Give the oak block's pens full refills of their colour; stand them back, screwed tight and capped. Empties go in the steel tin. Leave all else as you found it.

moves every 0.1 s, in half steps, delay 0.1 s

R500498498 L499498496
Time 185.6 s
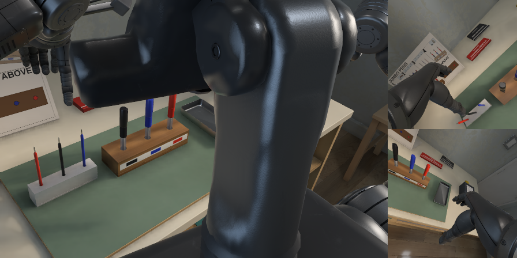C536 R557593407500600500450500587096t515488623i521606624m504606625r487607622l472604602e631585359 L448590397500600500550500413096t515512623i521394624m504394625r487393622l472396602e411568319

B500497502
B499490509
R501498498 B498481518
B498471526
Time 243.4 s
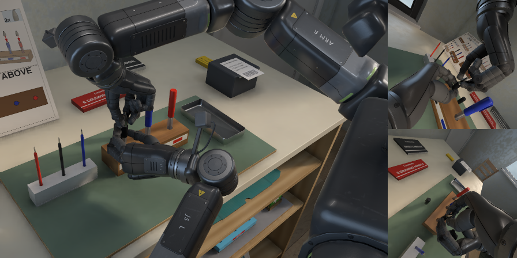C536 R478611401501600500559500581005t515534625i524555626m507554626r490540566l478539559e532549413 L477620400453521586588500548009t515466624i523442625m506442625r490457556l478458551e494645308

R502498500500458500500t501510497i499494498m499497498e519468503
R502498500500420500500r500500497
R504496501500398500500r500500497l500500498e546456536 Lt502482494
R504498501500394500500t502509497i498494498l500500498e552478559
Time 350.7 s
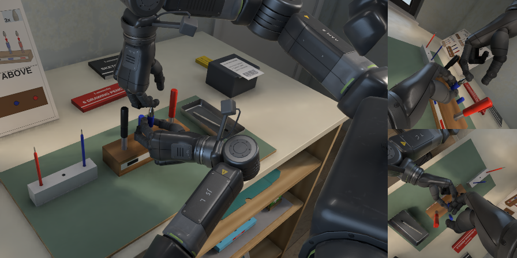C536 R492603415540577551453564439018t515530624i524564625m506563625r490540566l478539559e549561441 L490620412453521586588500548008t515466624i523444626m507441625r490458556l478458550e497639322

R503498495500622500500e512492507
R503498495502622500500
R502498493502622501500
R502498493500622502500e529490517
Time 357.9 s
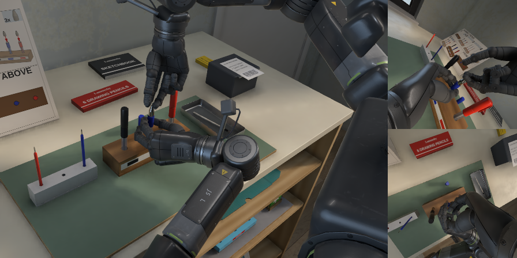C536 R489603409474577441531564570018t515530624i523563626m506563625r490540566l478539559e567551448 L490620412454521586588499548008t515466624i525444625m507441625r490458556l478458550e496640322

R500512498500524500500
R501510498500458498500
R503504497500408498500m501501501
R503502497500382500500e484522502
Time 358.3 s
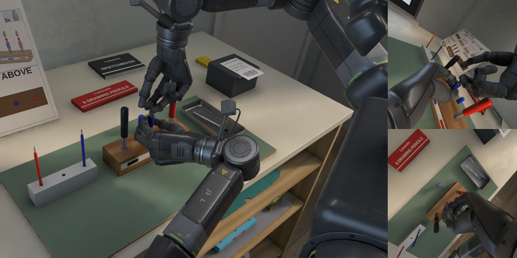C536 R488606409467577445539564566016t515530624i523562625m506562624r490540566l478539559e566553448 L490620412454521586588499548008t515466624i525444625m507441625r490458556l478458550e496639322

R503500497500376500500i500502500m501503501
R504500499500376500500m501503501
R504500499500376500500i500502500m501504501
R504500499500376500500m501504502e464518486 Lt502482494i497510496m499506498
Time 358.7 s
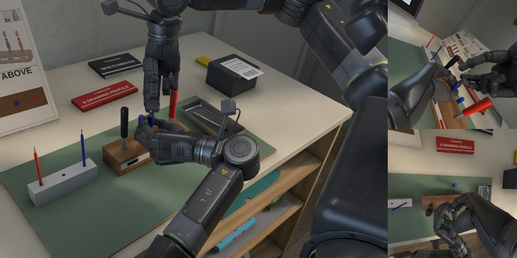C536 R491606409513576437485564575017t515530624i524562625m506561625r490540566l478539559e563556448 L490620412453521586588499548008t515466624i525444625m507441625r490458556l478458550e496639322

R504500501500376500500i500502501
R502500501500376500500m500504502
R502502501500374500500e465514482
R500502502500374500500i500502500m500505501
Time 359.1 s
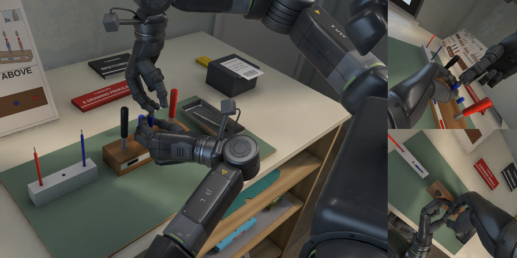C536 R493606411556576468433564538017t515530624i524563625m506562625r490540566l478539559e556559445 L490620412453521586588499548008t515466624i524443625m506441625r490458556l478458550e497639322

R500500502500376500500e473508484
R500500502500376500500
R500500502500376500500e483506490
R498500500500376498500m501504501
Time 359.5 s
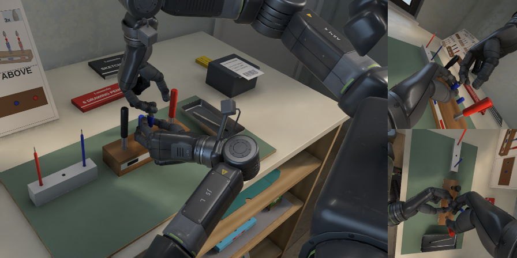C536 R493606414560577522428564474018t515530624i524564625m506563625r490540566l478539559e551561442 L490620412453521586588499548008t515466624i524443625m506441625r490458556l478458550e496639322

R498500500500374500500
R498500499500376500500e501508504
R498500499500378500500i499500500
R497500497501376498500i499500501
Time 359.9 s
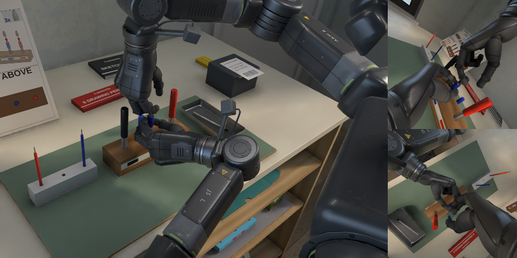C536 R491606416523577560472564428018t515530624i524564625m506563625r490540566l478539559e550562442 L490620412454521586588499548008t515466624i524443625m506441625r490458556l478458550e497639322

R497502497500374498500e514510513
R497500497500376498500
R499500496500376500500i499501500
R499502496500376500500
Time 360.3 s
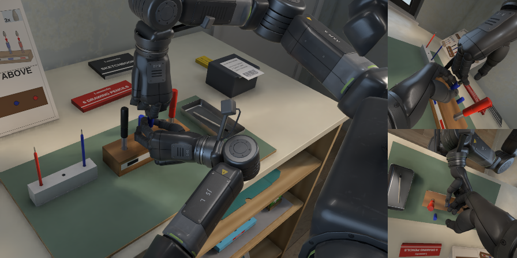C536 R488606415469577556536564432018t515530624i524564626m506564625r490540566l478539559e553564444 L490620412454521586588499548008t515465624i524443625m506441625r490458556l478458550e496639322

R499502496500384500500e523516519
R499500496501424498500
R499500496501468498500
Rm501503502
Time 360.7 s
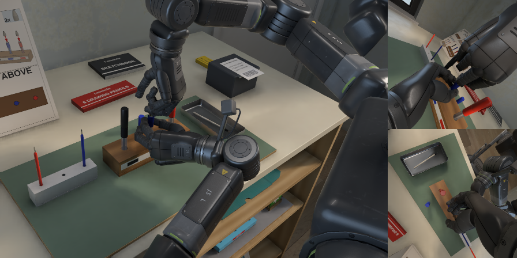C536 R487606413439576521572564474018t515530624i524563626m506564625r490540566l478539559e558567448 L490620412454521586588500548008t515466624i524444625m506441625r490458556l478458550e496640322

R500502498500498500500
hold
R501496498
R501486498
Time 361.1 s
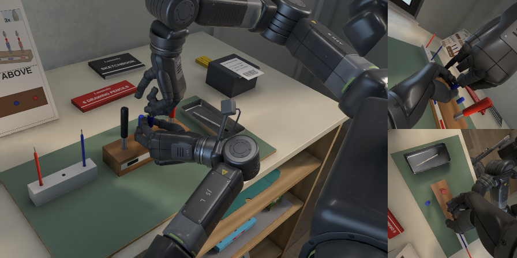C536 R487606413439577519573564477018t515530624i524563626m506563626r490540566l478539559e558567448 L490620412454521586588499548008t515466624i524444625m506441625r490458556l478458550e496640322

R500478498
R500476498i498499499m501501500
R501482498500526500500m501500499
R502490500500572500500i500499500m500499499
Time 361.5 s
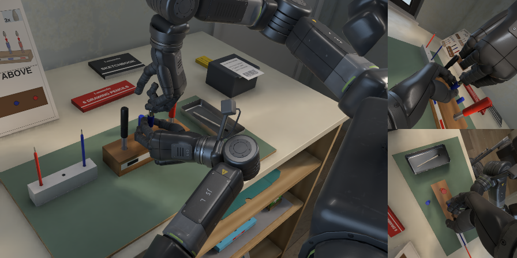C536 R487603413439577519573564477020t515530624i523564626m507566627r490540566l478539559e557565448 L490620412454521586588499548008t515466624i524444625m506441625r490458556l478458550e496640322

R502496500500606500500i501500500m499498499e479480481
R502498500502618500500
R504498499502622500500i501500500m499498499
R504498499500622502500e481488482
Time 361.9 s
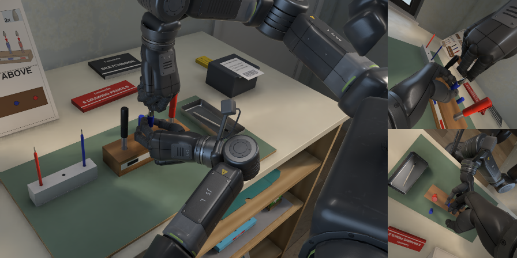C536 R488602415462577552546564438019t515530624i523563625m506565626r490540566l478539559e554562444 L490620412453521586588499548008t515466624i524444625m506441625r490458556l478458550e496639322

R504498499500622502500
R504498499500622502500
R505500497500620500500e491488490
R505500497500620500500 Lt501483494m500507497
